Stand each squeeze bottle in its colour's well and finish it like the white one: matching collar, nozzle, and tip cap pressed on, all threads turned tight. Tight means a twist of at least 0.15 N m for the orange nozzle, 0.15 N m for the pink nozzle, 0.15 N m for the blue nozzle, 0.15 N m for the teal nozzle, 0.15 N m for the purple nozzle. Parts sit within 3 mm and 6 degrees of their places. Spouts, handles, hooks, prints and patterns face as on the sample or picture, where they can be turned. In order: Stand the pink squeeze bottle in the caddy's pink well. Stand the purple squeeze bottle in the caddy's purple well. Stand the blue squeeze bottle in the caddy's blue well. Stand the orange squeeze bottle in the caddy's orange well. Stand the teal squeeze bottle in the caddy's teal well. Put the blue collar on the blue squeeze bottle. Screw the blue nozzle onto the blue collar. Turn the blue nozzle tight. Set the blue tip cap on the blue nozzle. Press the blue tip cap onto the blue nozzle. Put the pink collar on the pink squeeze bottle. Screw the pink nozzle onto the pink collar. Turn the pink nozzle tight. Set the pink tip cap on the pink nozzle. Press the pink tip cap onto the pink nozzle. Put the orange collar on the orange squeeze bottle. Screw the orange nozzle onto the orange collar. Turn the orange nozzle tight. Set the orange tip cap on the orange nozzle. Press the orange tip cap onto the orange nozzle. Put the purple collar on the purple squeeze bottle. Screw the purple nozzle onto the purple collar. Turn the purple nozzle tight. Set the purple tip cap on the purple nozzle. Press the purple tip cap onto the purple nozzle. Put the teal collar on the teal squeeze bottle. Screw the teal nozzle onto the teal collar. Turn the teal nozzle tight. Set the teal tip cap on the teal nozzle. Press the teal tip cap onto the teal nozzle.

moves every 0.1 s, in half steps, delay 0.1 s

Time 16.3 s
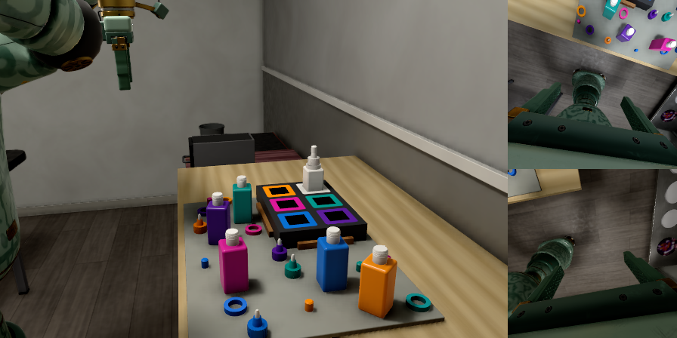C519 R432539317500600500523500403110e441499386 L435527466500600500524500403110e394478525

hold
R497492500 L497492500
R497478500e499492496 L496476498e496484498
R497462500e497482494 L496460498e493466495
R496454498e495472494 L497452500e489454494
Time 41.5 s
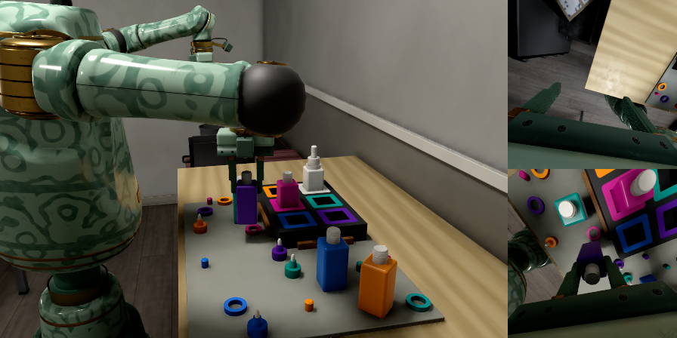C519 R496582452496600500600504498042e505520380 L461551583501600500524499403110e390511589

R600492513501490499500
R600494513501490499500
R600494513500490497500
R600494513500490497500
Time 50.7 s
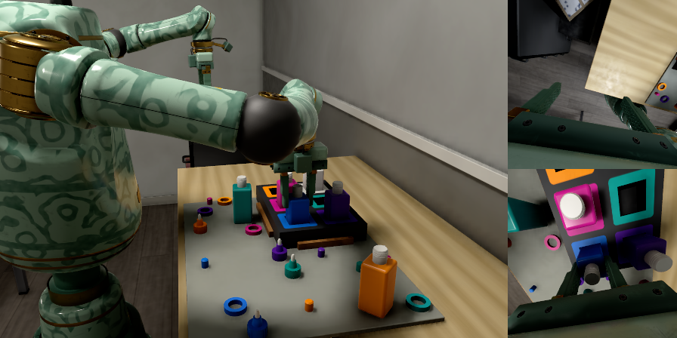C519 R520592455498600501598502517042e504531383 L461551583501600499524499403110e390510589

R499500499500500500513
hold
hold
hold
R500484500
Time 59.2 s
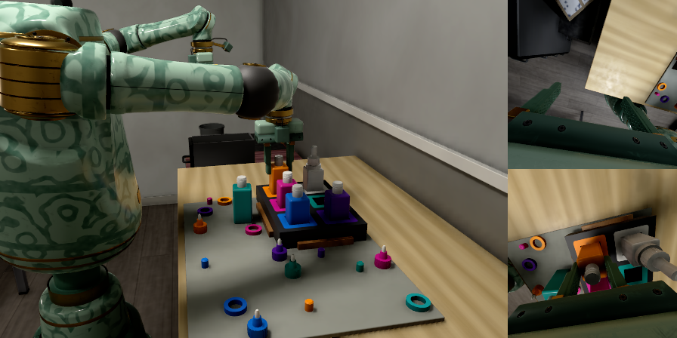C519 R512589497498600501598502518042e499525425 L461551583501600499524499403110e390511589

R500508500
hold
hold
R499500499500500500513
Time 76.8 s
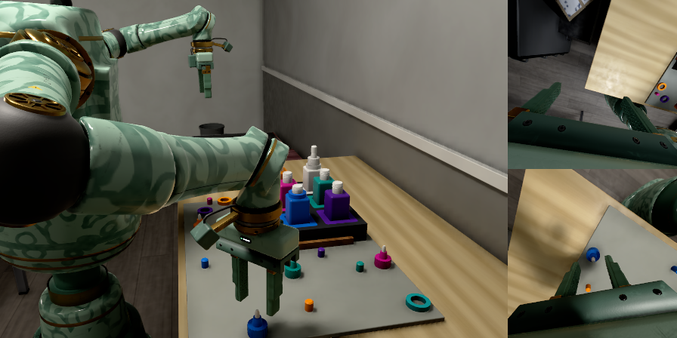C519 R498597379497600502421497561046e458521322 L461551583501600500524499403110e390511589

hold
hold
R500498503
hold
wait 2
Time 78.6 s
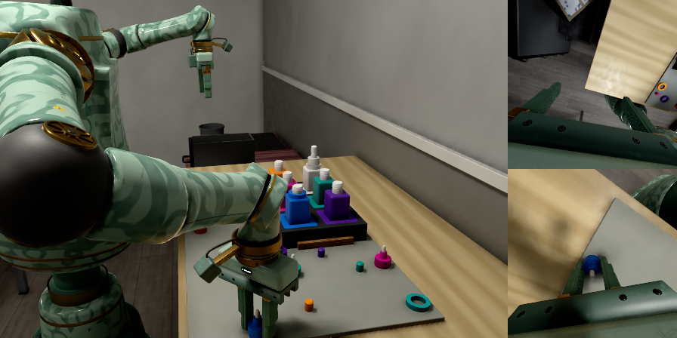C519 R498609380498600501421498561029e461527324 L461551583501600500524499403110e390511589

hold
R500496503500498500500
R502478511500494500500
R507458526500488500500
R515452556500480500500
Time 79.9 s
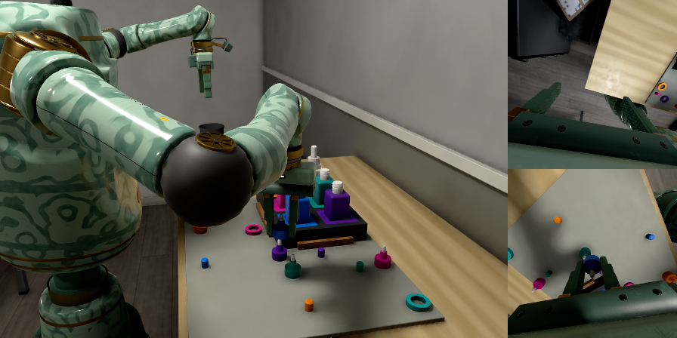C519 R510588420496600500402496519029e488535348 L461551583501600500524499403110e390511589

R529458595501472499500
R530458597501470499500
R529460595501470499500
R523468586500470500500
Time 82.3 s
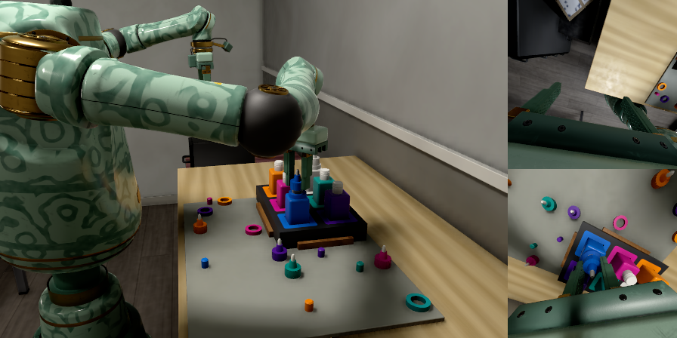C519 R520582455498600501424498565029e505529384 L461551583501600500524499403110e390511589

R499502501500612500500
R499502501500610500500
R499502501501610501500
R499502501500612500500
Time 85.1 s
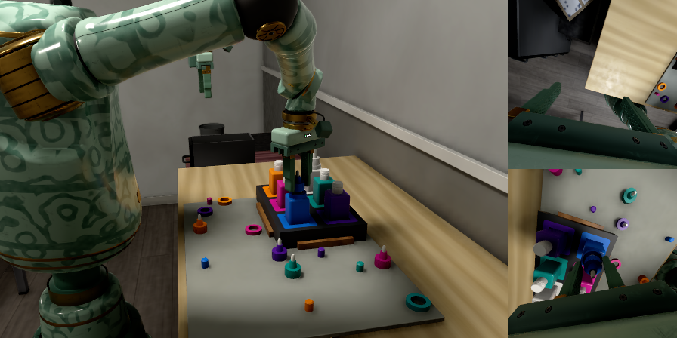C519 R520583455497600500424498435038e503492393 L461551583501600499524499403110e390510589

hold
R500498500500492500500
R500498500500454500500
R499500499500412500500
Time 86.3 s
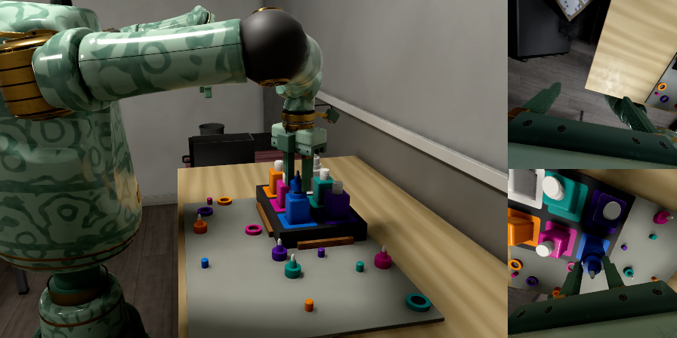C519 R520582455499600500574501432037e506506387 L461551583501600499524499403110e390511589

R499500499499390501500
R500500500499390501500
R500498500500388500500
R500498500500390500500
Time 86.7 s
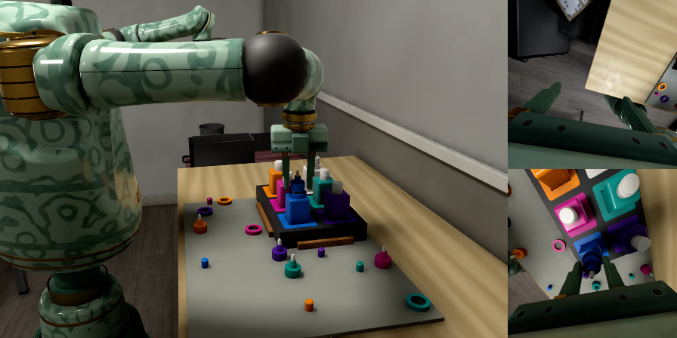C519 R520582455498600501600502509037e506512385 L461551583501600499524499403110e390510589

R499500499500390500500
R497500500500388500500
R499498501500388500500
R500498500500390500500
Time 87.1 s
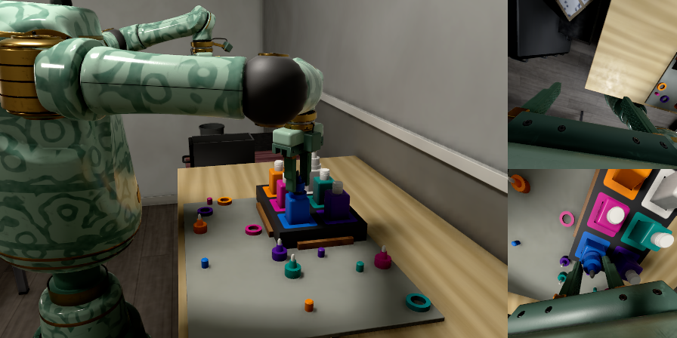C519 R520582455498600501561501580037e506518384 L461551583501600499524499403110e390511589

R499500499500390500500
R499500499500388500500
R500498500501388501500
R500498500501398501500
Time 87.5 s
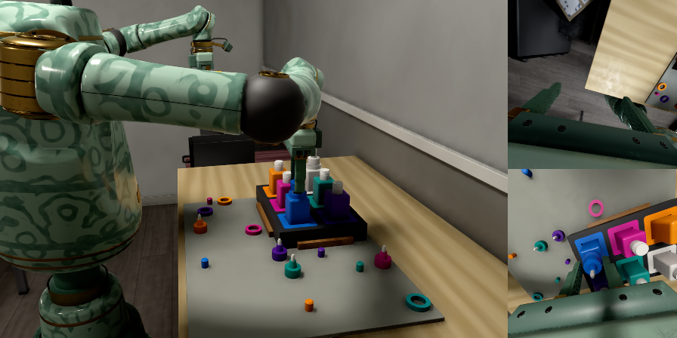C519 R520582455497600501482499598037e505524384 L461551583501600500524499403110e390510589

R497500500500434500500
hold
R500498500
R500498500501500499477
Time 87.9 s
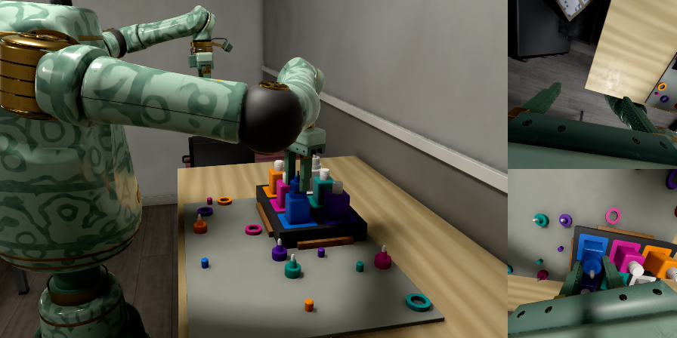C519 R520582455497600501445498584037e505528384 L461551583501600499524499403110e390510589

hold
hold
R500500500
R500500500500508500500
R500500500500548500500
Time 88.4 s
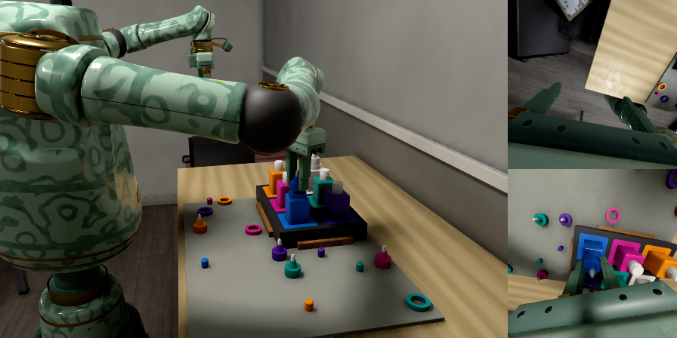C519 R520582455497600501445497584029e505528384 L461551583501600500524499403110e390510589

R500502500500588500500
R499502499500606500500
R499502499500612500500
R500502500500612500500
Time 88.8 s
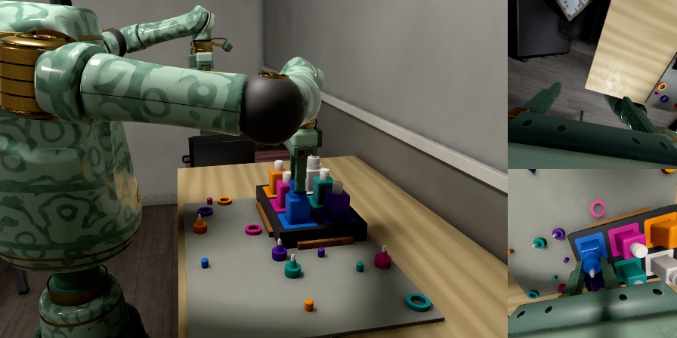C519 R520582455497600501497498600029e505524384 L461551583501600500524499403110e390510589

R500502500500612500500
R500502500500612500500
R500502500499610499500
R500502500499610499500
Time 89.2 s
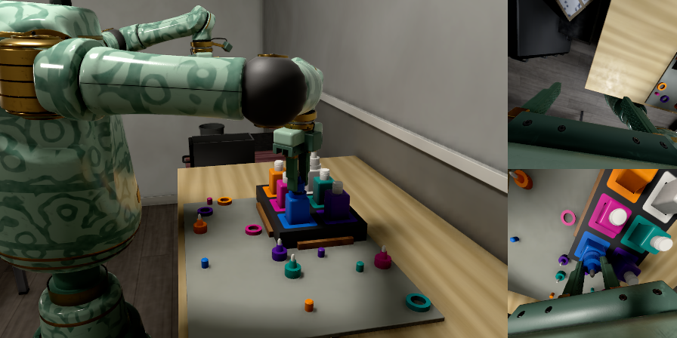C519 R520582455498600502572501569029e506518384 L461551583501600500524499403110e390510589

R500502500500610500500
R500502500500612500500
R500502500500612500500
R500502500500610500500e500466508
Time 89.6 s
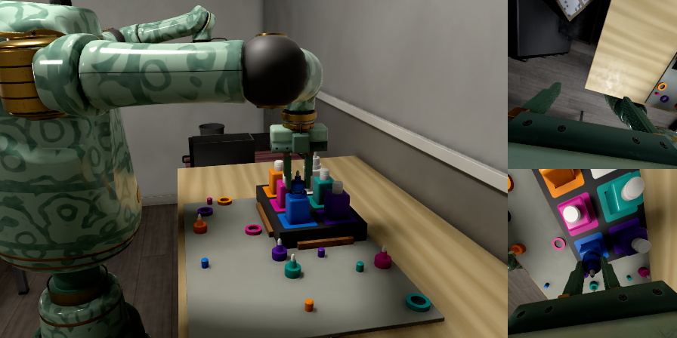C519 R520582455498600501600502494029e506512385 L461551582501600500524499403110e390510589

R500502500500610500500
R500502500500612500500
R500502500500612500500
R500502500500610500500
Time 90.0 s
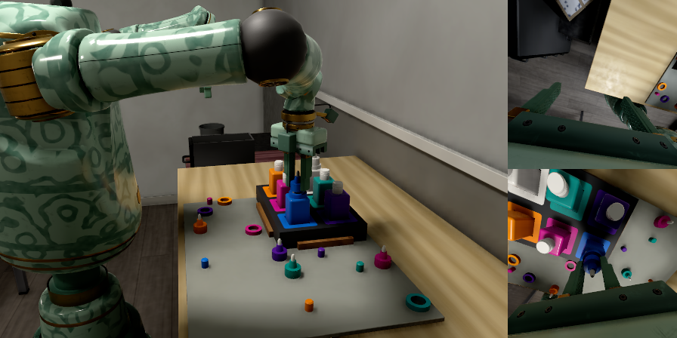C519 R520582455498600500562501422029e506505387 L461551583501600500524499403110e390511589

R500502500500610500500
R500502500500612500500
R500502500500612500500
R500502500500610500500
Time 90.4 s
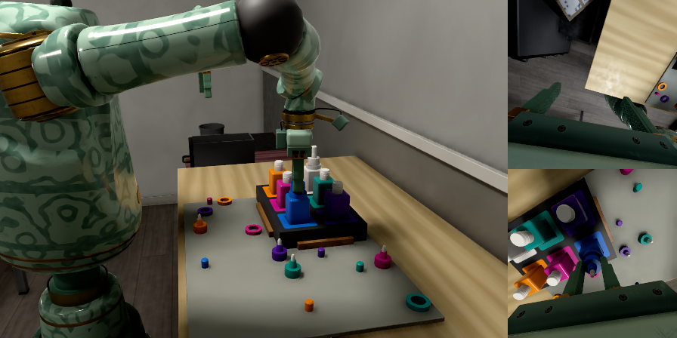C519 R520582455498600500484500401029e505499389 L461551583501600500524499403110e390511589

R500502500500602500500
R500502500500564500500
R500502500500524500500
hold
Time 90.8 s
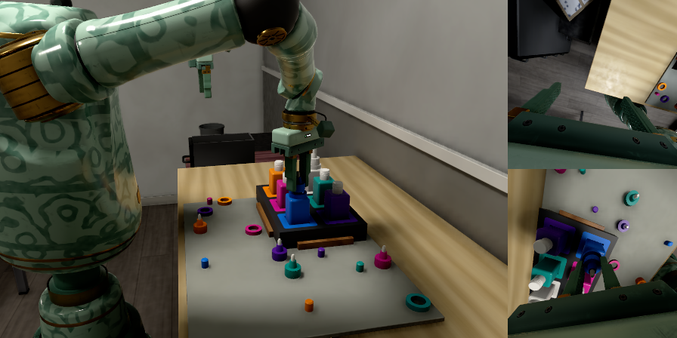C519 R520583455497600500425498434029e504493393 L461551583501600500524499403110e390511589

hold
R500502500500498500510
R500502500500498500508
hold
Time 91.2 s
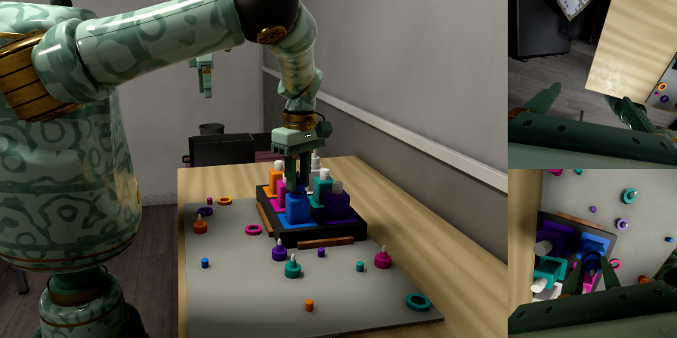C519 R520583455497600500424498435039e504493393 L461551583501600500524499403110e390511589

R499498501501500499500
R497498500501492499500
R499498499500454500500
R500498500500412500500
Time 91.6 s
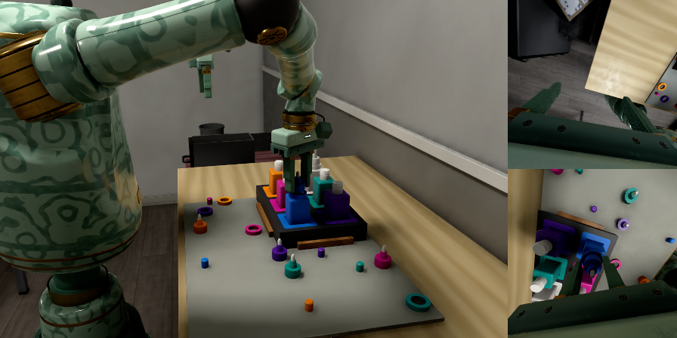C519 R520583455498600501425499433037e504493392 L461551583501600499524499403110e391511589

R501500499499392499500
R500500497499388499500
R499500499500390500500
R500500500499390501500
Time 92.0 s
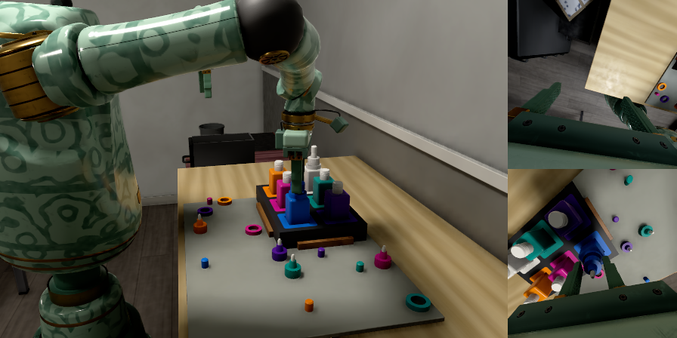C519 R521583455499600500489500401037e505500389 L461551583501600499524499403110e391511589

R500500500499388501500e502522490
R500500500500388500500
R499498499500390500500
R499500499500390500500
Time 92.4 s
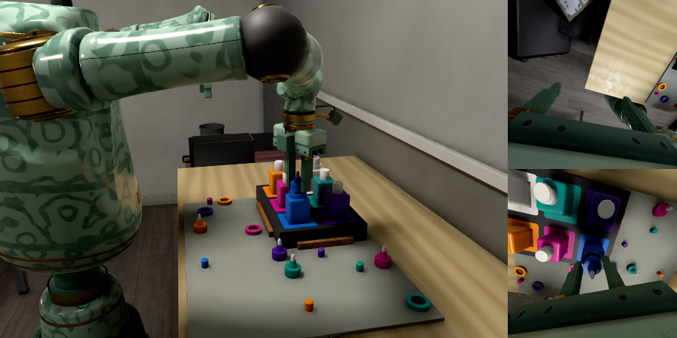C519 R521583455498600500566501425037e506506387 L461551583501600499524499403110e390511589

R500500500500388500500
R499500501500388500500
R497498500500390500500
R499500499500390500500
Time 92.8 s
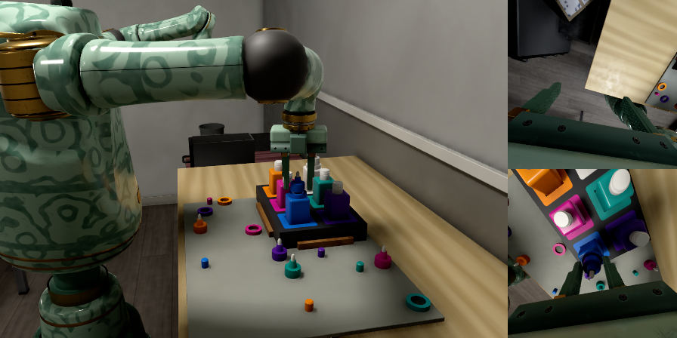C519 R520583455498600501600502498037e506512385 L461551583501600499524499403110e390511589

R499500499500388500500
R500500500500388500500
R499500501500388500500
R499500501500390500500
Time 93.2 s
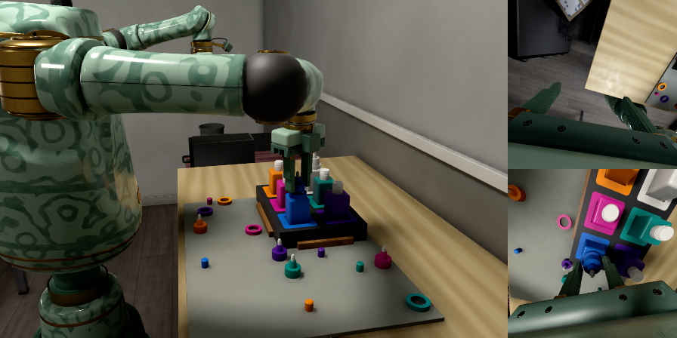C519 R520583455498600501568501573037e506518384 L461551583501600499524499403110e390511589

R499498499500390500500
R499498499500390500500
R500500500500388500500
R500500500500396500500
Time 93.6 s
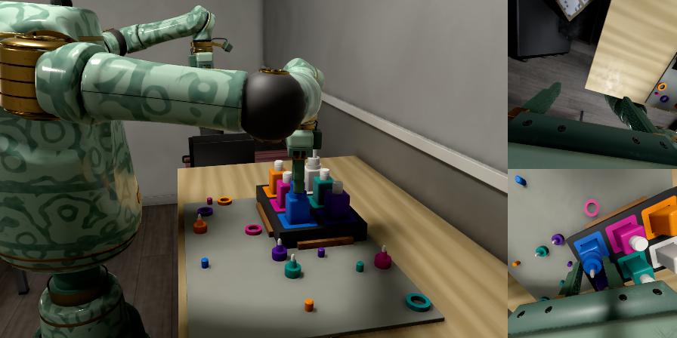C519 R520582455497600501493499600037e505524384 L461551583501600500524499403110e390511589

R500500500500436500500
R499500499500478500500
R499500499
R499498499500500500477
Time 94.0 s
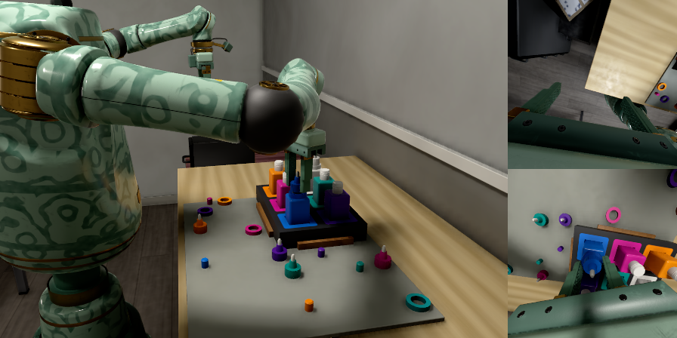C519 R520583455497600500446498584037e505528384 L461551583501600499524499403110e390511589

hold
hold
hold
R500500500501508499500
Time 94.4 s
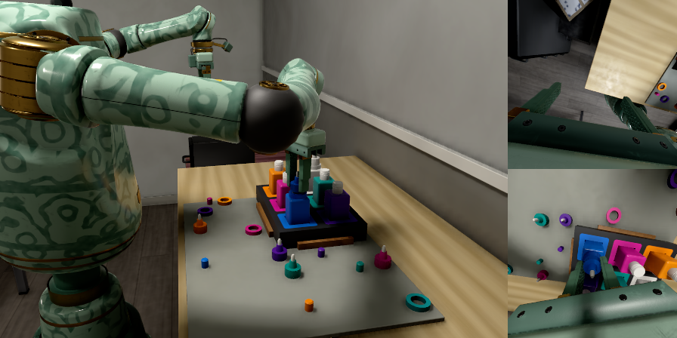C519 R520582455497600500445498584029e505527384 L461551583501600499524499403110e390511589

R500500500501546499500
R500500500500588500500
R500500500500608500500
R500500500501612499500
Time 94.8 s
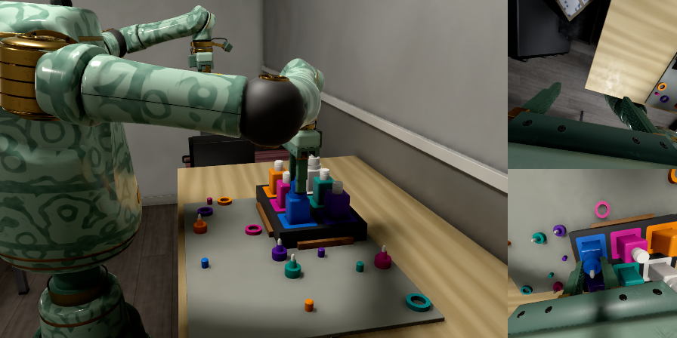C519 R520583455497600501486499599029e505525384 L461551583501600500524499403110e390511589

R500500500501612499500
R500500500500610500500
R500502500500610500500
R500502500499612499500
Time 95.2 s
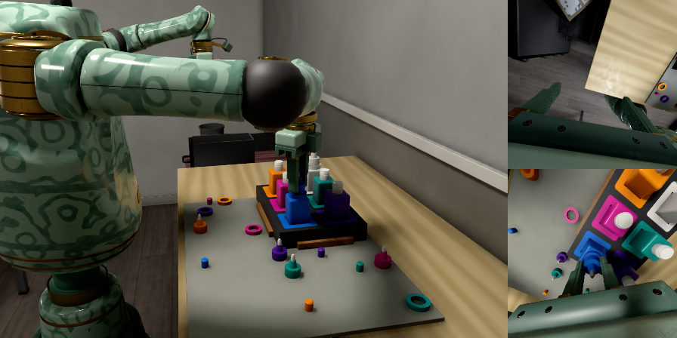C519 R520583455497600501564501577029e506520384 L461551583501600500524499403110e390511589

R500500500499612499500
R500500500499612499500
R500500500500612497500
R501500499500610497500
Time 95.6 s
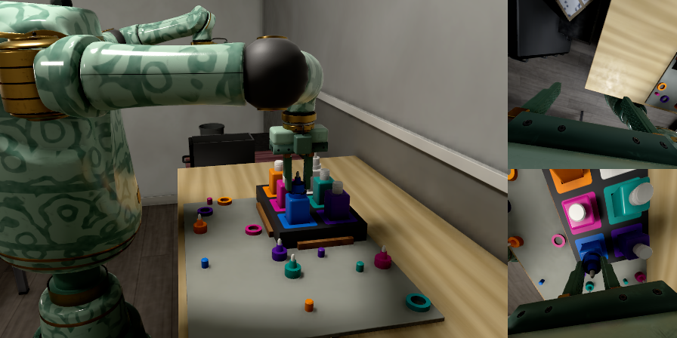C519 R520583455498600501600502504029e506514385 L461551583501600500524499403110e390511589

R501500499500610500500
R501500499500612500500
R500500500499612499500
R500500500499610499500
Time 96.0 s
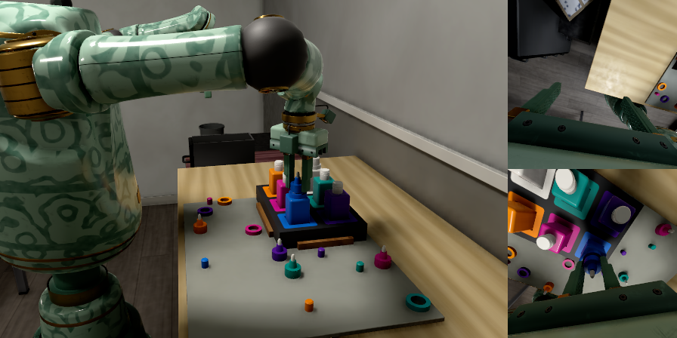C519 R520583455498600501570502429029e506508386 L461551583501600500524499403110e390511589

R500500500499610499500
R500500500500612500500
R500500500500612500500
R500500500500610500500e495466518
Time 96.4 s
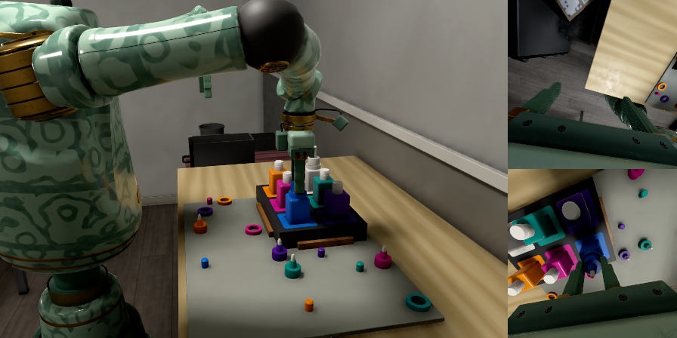C519 R520583455498600500495500400029e505501389 L461551583501600500524499403110e391511589

R499500499500612500500
R497500500500604500500
R499500501500566500500
hold
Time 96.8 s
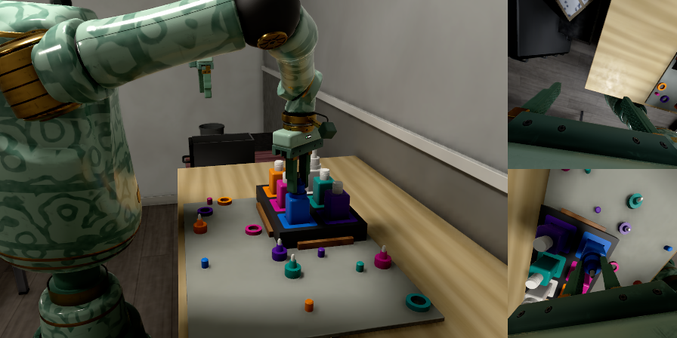C519 R520583455498600500427499432029e504494392 L461551583501600500524499403110e390510589

hold
hold
R500500500500500500510
R500500500500500500508
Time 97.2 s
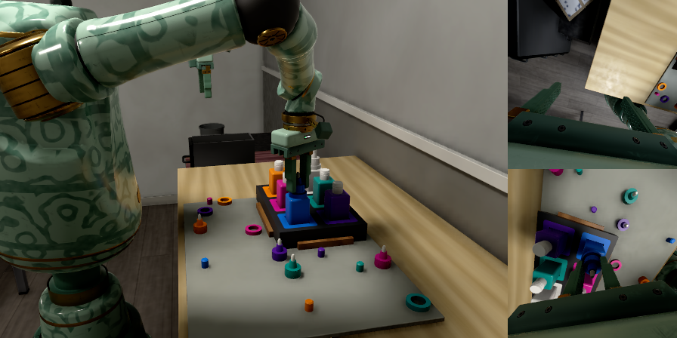C519 R521583455498600500424498435029e504493393 L461551583501600500524499403110e390511589

hold
hold
R499500499501474501500
R499500499500430500500
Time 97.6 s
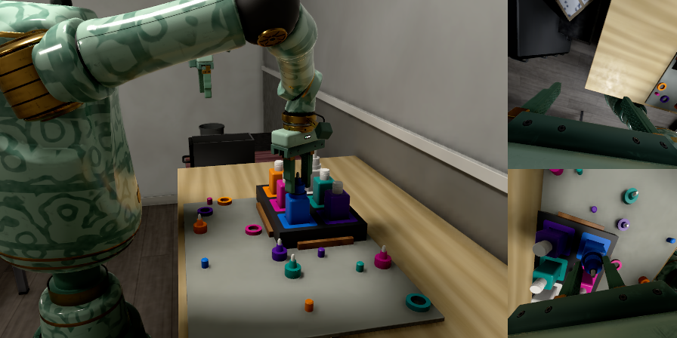C519 R521583455498600500426498433037e504494393 L461551583501600500524499403110e390511589

R499500499500400500500
R500498500500392500500
R500500497500390500500
R499500499500388500500
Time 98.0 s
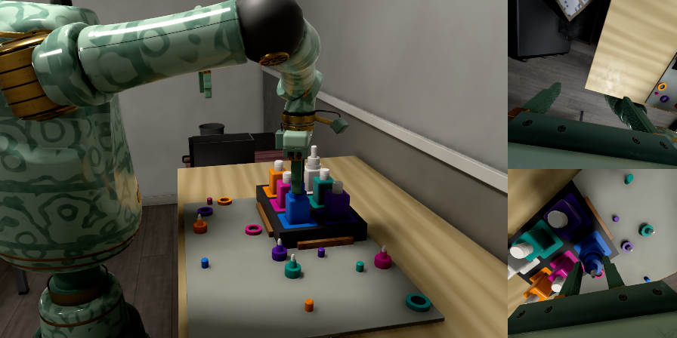C519 R521583455498600500488500401037e505499390 L461551583501600499524499403110e390511589

R500500500500388500500
R500500500500390500500
R500500500500390500500
R499498499500388500500
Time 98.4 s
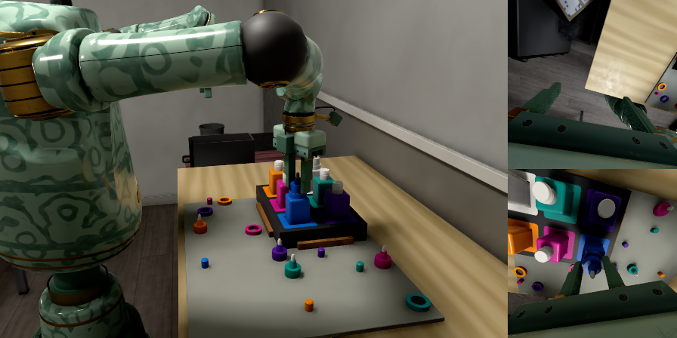C519 R520583455498600501566502425037e506506387 L461551583501600499524499403110e390511589

R499498499500388500500
R500500500500390500500
R500500500500390500500
R500500500500390500500
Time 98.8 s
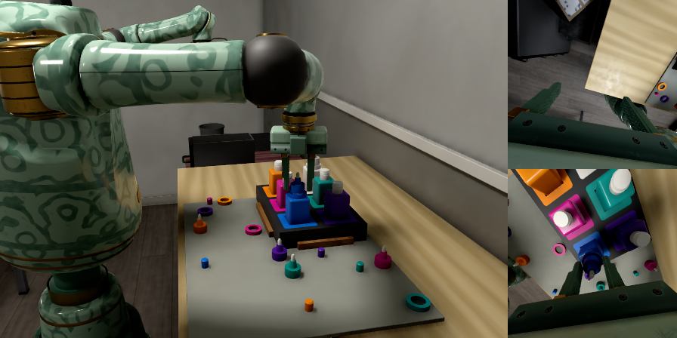C519 R520583455498600501600502498037e506513385 L461551583501600499524499403110e390511589

R497500500500388500500
R497500500500388500500
R499498499500388500500
R500498500500390500500
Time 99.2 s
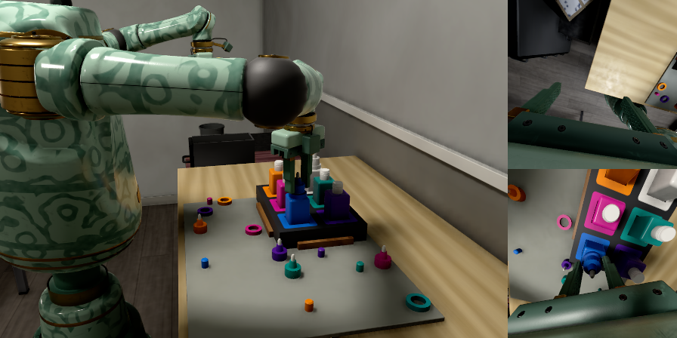C519 R520583455497600501568501573037e506519384 L461551583501600499524499403110e390511589

R500500500501390499500
R499500501501390499500
R499500499500388500500
R499498499500388500500
